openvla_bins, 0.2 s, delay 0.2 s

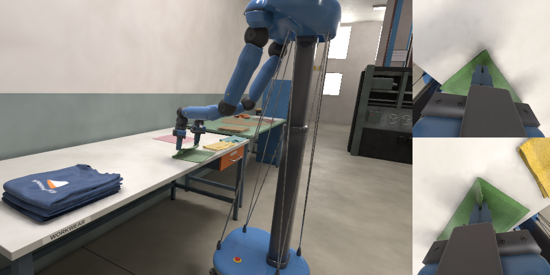R -69 38 1772, -14 96 24, 93 4 38, 5. L -172 65 1583, -14 96 24, -31 -27 91, 3. Base. Camera 1266, 7 -98 -20

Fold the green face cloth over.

138 132 125 127 128 124 7 144 133 123 125 127 124 6 128 128 128
